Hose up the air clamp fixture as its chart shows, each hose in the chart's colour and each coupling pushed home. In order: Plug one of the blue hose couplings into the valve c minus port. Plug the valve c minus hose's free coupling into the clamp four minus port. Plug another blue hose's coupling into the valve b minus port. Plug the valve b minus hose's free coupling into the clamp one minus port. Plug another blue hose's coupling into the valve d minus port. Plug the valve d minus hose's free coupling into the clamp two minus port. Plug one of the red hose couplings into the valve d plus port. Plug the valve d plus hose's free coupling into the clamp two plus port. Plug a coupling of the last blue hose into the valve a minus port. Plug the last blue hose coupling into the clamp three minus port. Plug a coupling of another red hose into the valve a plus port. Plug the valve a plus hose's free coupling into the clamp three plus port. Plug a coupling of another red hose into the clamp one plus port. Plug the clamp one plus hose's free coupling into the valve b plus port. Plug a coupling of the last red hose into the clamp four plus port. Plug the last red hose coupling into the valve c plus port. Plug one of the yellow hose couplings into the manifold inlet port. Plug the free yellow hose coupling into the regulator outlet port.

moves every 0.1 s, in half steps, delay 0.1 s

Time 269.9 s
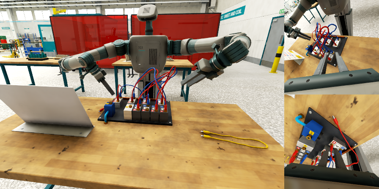C521 R451586484547586517461503592023e360545532 L556557438450566557586528543034e630506475

R431516473460454542500
R430554471457448548500
R432572471460446551500
R445572476466448551500
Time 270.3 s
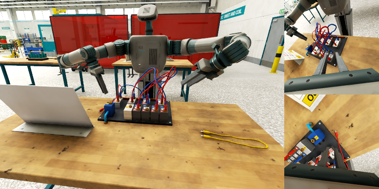C521 R439586479524597506438511578023e360541529 L556557438450566557586528543034e630506475

R461562483473456546500
R477550491480468534500
R490540496487480521500
R497530500494490511500
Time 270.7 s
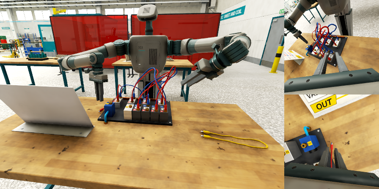C521 R431598476497600491418503557023e362544527 L556557438450566557586528543034e630506475

R499522501497496506500
R500514503
hold
hold
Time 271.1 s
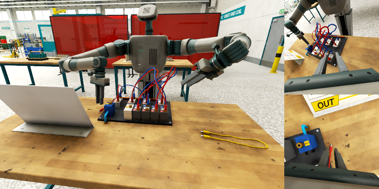C521 R430603475493599488415500553023e363546526 L556557438450566557586528543034e630506475

hold
hold
hold
R499498501
hold
hold
R499498501
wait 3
R501506501500498500500
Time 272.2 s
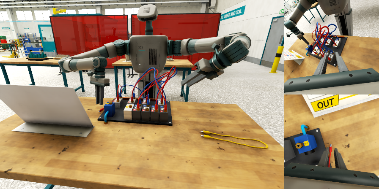C521 R430603475493599488415500553023e363546527 L556557438450566557586528543034e631506475

R501514501500496500500
R501524501501494499500
R500530500501492499500e500506503
R500532500501492499500
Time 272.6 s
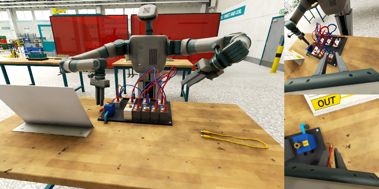C521 R430606475493599489414500551023e363547527 L556557438450566557586528543034e630506475

R500534500501492499500
R500530500501494499500
R501526501
R501522501500498500500
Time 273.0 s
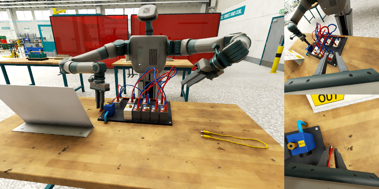C521 R430612475495599490412500547023e363549528 L556557438450566557586528543034e630506475

R501520501500498500500
R501516501
R501512501
hold
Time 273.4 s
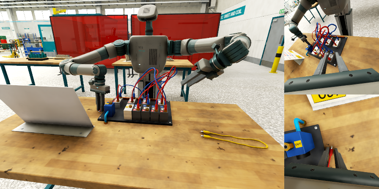C521 R431615475495599490411500546023e363550528 L556557438450566557586528543034e630506475

R499502501
R499500501
R499500501500500500478
hold
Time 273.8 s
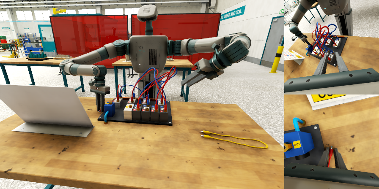C521 R431616475495599490411500546020e363551529 L556557438450566557586528543034e630506475

hold
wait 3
R493486496500490500500
R482478490500476500500
R462478476500456500500
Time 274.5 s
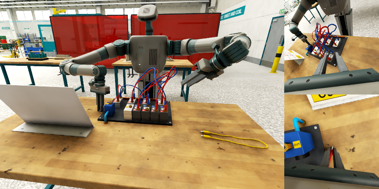C521 R430616475495599490411500545014e363551529 L556557438450566557586528543034e630507475

R444486466500442500500
R431492456499432499500
R425496453497428500500
R428500456497426500500
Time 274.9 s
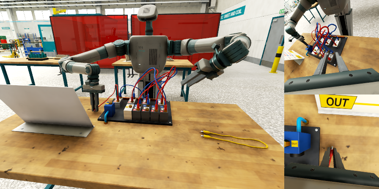C521 R422613469498599489401500516014e359546533 L556557438450566557586528543034e630507475

R438504463497430500500
R458510474496448501500
R479514487497466500510
R492512497497484500508
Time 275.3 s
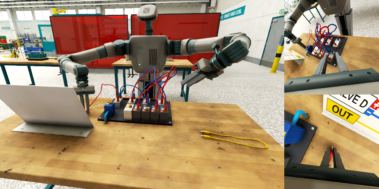C521 R411614462503599488403501476014e357543537 L556557438450566557586528543034e631506475

R499506501
R500502503499500501497
R501500501
hold
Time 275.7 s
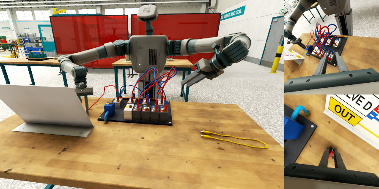C521 R410615461504599488405500469019e356543538 L556557438450566557586528543034e631506475

hold
hold
hold
R501498501487498496503
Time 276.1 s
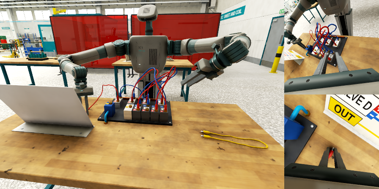C521 R410616461504599488405500469019e356543538 L556557438450566557586528543034e630506475

R501496501473498490500
R499494504459500487497
R499492504451500484500
R499492504446500483500
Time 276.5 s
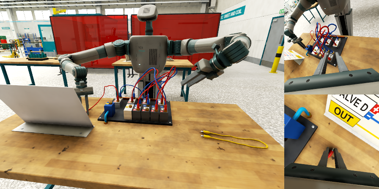C521 R410615461508597475405500469020e353543546 L556557438450566557586528543034e630507475

R500492503445500481500
R500492503445500481500
R500492503445500481500
R500492506449498483500
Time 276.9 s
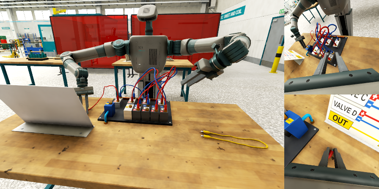C521 R409615461516583446405499470020e348540564 L556557438450566557586528543034e630507475

R503494509456498484500
R504496507473498490500
R506498506486498494500
hold
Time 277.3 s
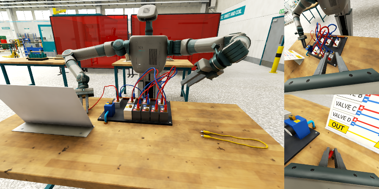C521 R409614462523564427405500469020e347538575 L556557438450566557586528543034e630507475

R501500501
hold
hold
R499500507501504501500
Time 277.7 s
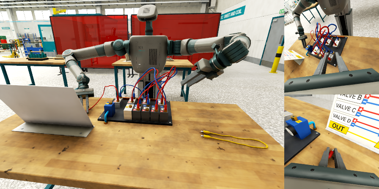C521 R410614462524562426405500469020e347538575 L556557438450566557586528543034e630507475

R499500510501510501500
R497500514503514500500
R498500516503516500500e504526510
R498500516503516500500e507538516
